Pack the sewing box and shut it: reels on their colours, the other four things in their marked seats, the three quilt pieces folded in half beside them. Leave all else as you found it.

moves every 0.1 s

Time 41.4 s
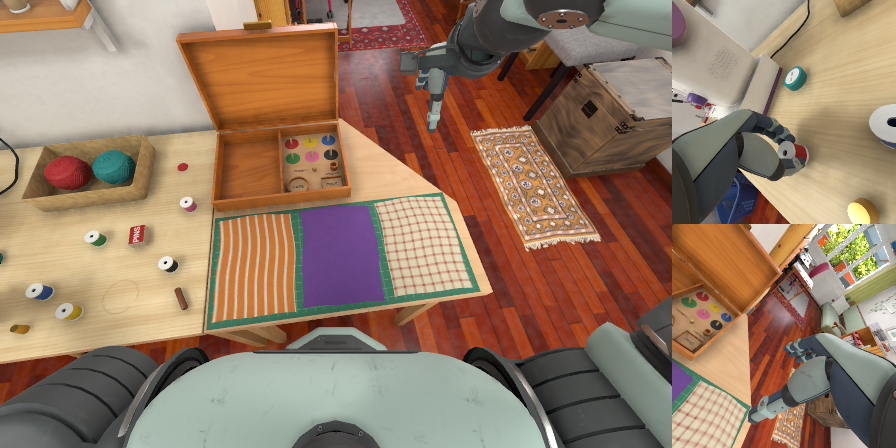C562 R541574345500600500499500600080t513490603i518589604m503590605r489590602e591514276 L321644272500600500589500455021t513480605i520448605m505443605r492466550e388592210 E500562

L504469504t500488497r500500498
L509463509r500499498
L518470519500504500500m500508497
L527481529500508500500t500487497i499505499
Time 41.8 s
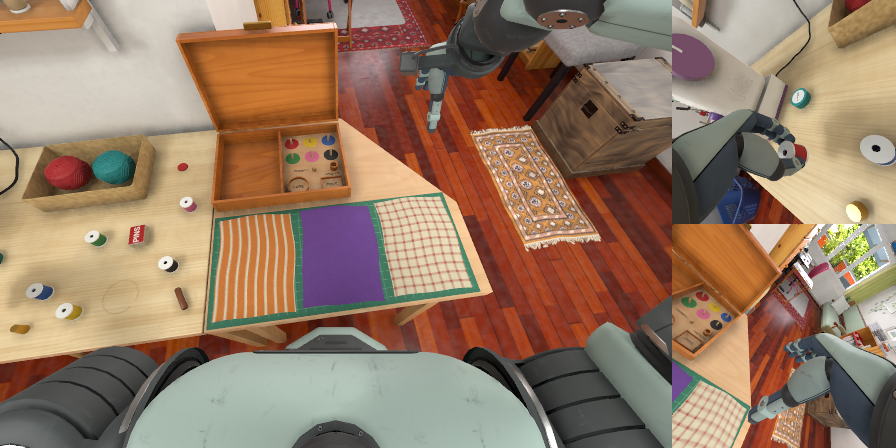C562 R541574345500600500499500600080t513490603i518589604m503590605r489590602e591514277 L326631278499600500587500451021t513479604i520448605m505443605r492465548e386588212 E500562

L532488534500510500500r500499499
L533491535500510499500m500509497e494491511
L533493535500509499500e493488514
L534493535500509499500
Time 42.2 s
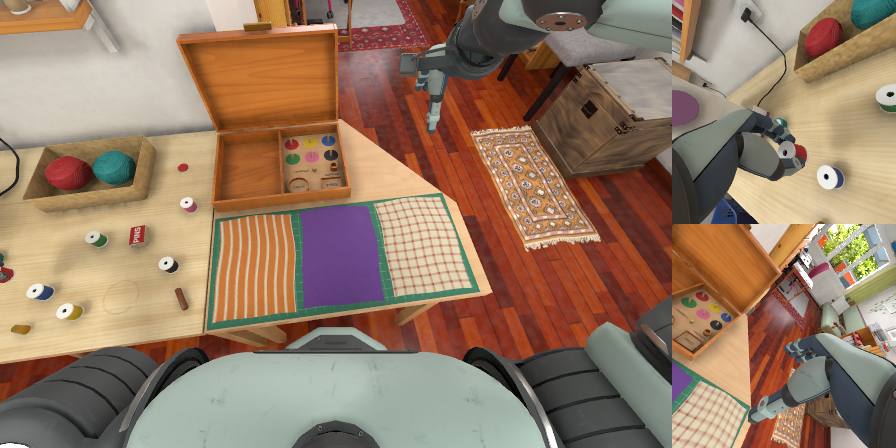C562 R541575345500600500499500600080t513490603i518589604m503590605r489590602e591515277 L340628294500600500580500439021t513479605i519448605m505444605r492464547e383584217 E500562

L534493535500509500500
L534493535501509500500
L535494534501509499500
L535494534500508499500
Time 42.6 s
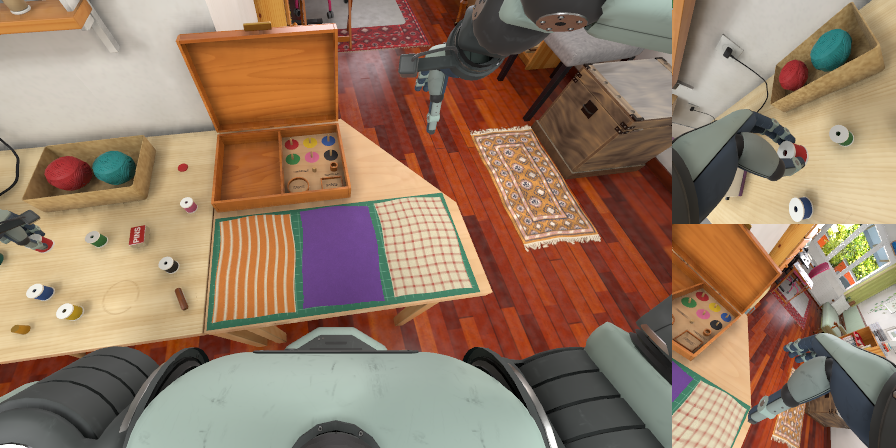C562 R541575345500600500499500600080t513490603i518589604m503590605r489590602e591515276 L354626309500600500571500429021t513479605i519448605m505444605r492464547e380580226 E500562

L536495533500508500500t499486496r500499500
L537495533500508500500
L537495532500510500500
L538496531500512500500
